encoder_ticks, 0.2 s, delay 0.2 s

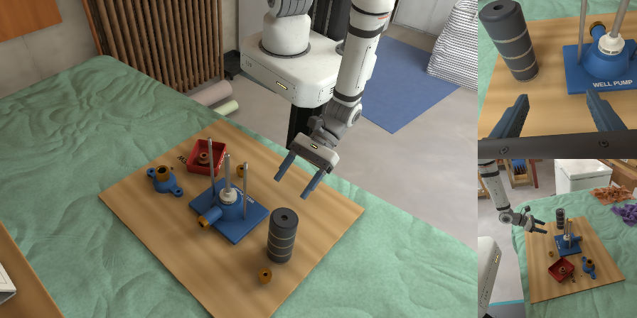R joints -69 51 129 61 -55 1, 370 372 885, 81 11 -58, 14 -99 0, 71. Torso joints 591. Camera 814 734 1538, -43 -56 -71, -79 61 0
1258,2627,3520,2744,1422,2055,71,591

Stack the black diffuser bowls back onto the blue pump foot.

1249,2699,3367,2805,1459,1966,71,591
